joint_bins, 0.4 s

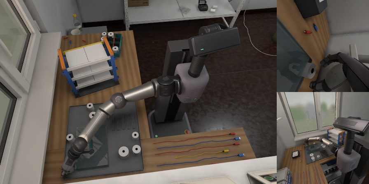R joints 109 82 50 43 -92 -33 -18, 392 -757 88, -19 -48 -86, 93 -37 0, 51, tips 12 7 104, 20 71 105, 5 71 105, -8 34 55. Torso joints 704. Base. Camera 677 -395 1207, -54 7 -84, 13 99 0

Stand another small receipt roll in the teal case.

121 126 126 126 135 133 128 163 128 128 128 128 128 128 128 128 128 128 128 128 128 128 128 128
